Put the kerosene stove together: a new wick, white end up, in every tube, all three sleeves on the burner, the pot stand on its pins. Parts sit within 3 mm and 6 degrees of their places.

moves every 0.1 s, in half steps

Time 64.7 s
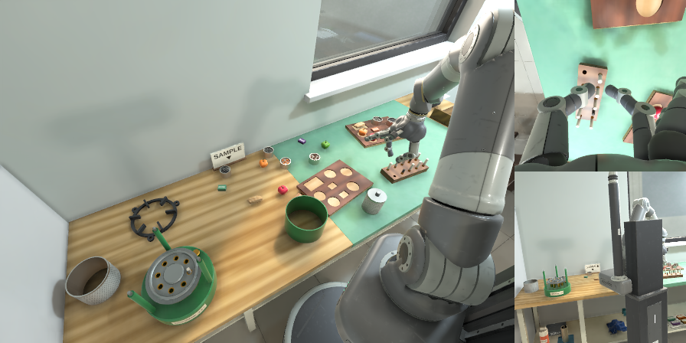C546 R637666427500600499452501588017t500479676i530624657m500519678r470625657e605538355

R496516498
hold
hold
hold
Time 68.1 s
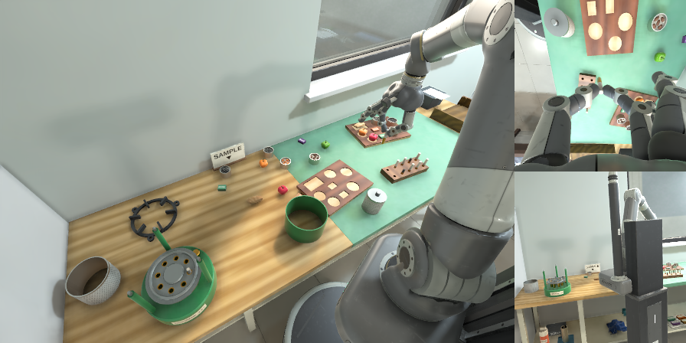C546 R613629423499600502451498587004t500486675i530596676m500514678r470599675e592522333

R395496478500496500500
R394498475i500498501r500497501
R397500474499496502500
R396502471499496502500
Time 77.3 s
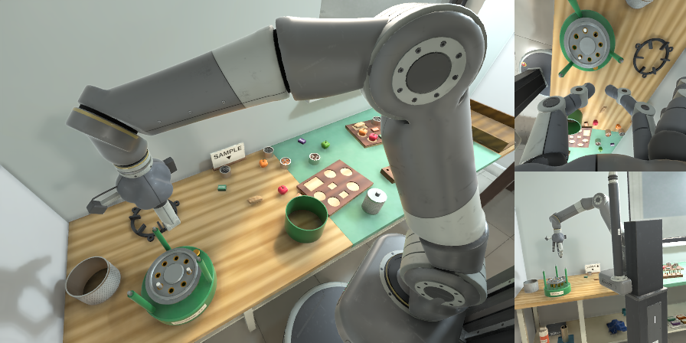C546 R446617328496600505432493573017t500478676i530625657m500519678r470624657e543527315

R569498583
R573500583
R574500581501502498500
R575500579499504497500
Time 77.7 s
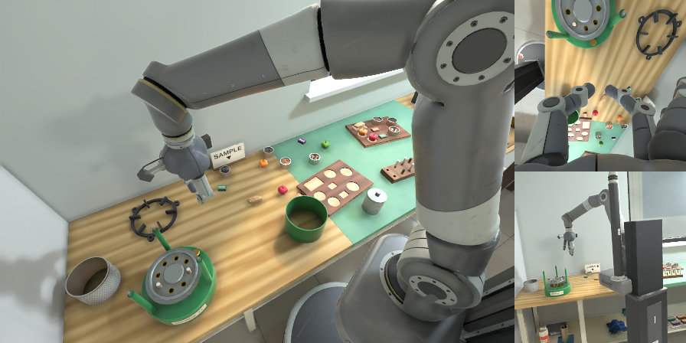C546 R462616347496600505433494574017t500478676i530625656m500519678r470624657e555522316

R576500577
R577500575501504498500
R578500572
R581500571498502499500
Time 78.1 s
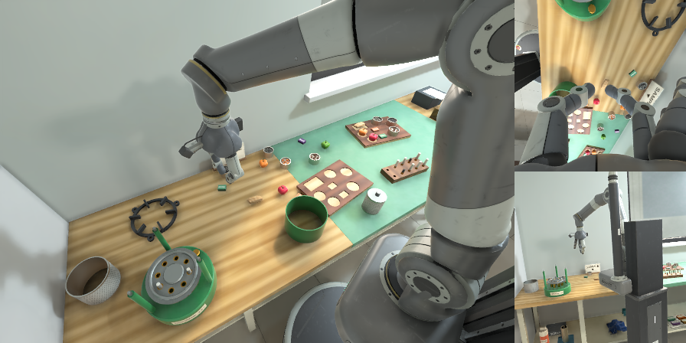C546 R479616363496600505435494576017t500478676i530625656m500519678r470624657e564519315

R583500572498502499500
R584500570499504497500
R584500566
R585500564501504498500
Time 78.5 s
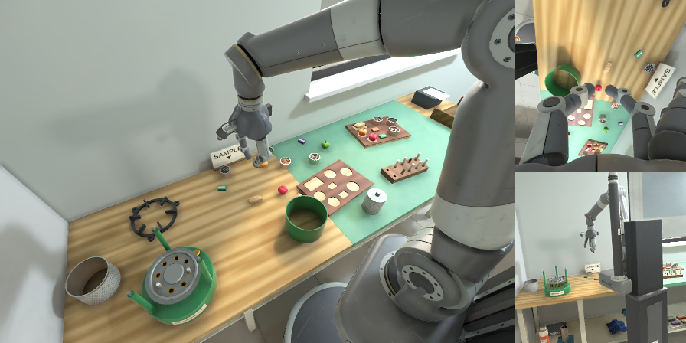C546 R495616376497600504436495577017t500478676i530625656m500519678r470624657e570518314

R589500564
R590498562498502499500
R590500557498504499500
R593500556
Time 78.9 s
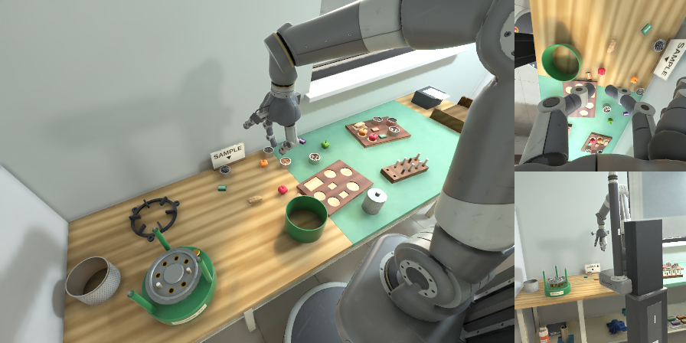C546 R518617391497600503438496579017t500478676i530625656m500519678r470624657e575517314

R593500555499502497500
R594500553499504497500
R595500551
R597500548
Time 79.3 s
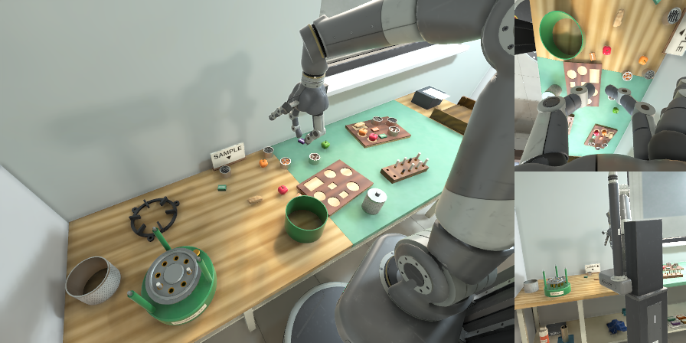C546 R539616403498600502440497580017t500478676i530625656m500519678r470624657e578517315

R596500545501504498500
R596500545
R600500542498502499500
R601500539498502499500
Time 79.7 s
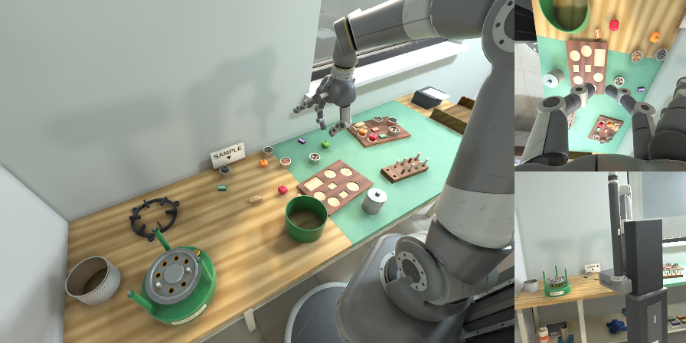C546 R561616412498600501441498581017t500478676i530625656m500519678r470624657e581517318

R602500537499504497500
R601500534
R602500532501502498500e523506525
R605500531500504500500
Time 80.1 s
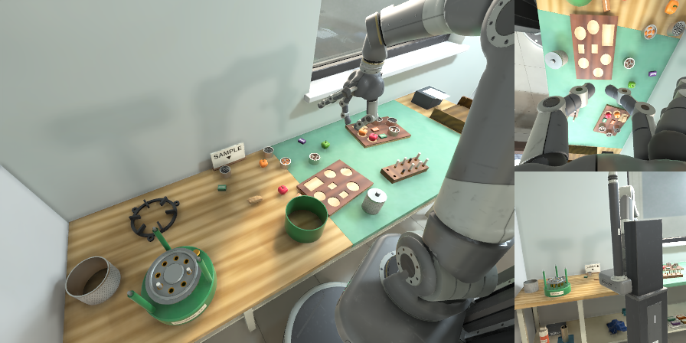C546 R583616420499600501443498582017t500478676i530625656m500519678r470624657e584519324

R606498530500504500500
R603500526499502497500
R604500524499502497500
R605502522
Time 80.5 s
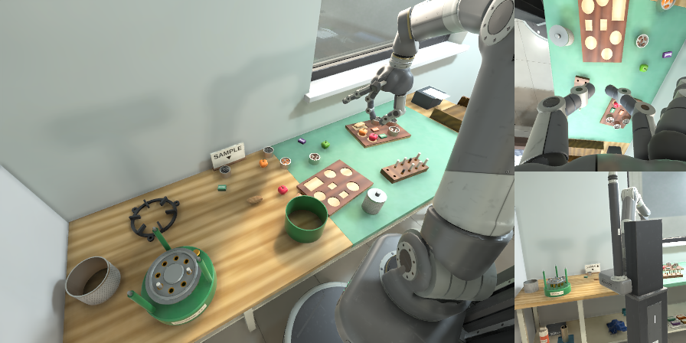C546 R607616426499600500445499583017t500478676i530625656m500519678r470624657e589521331

R606502521500504500500
R606506516
R602522514501502498500
R596542514499502497500
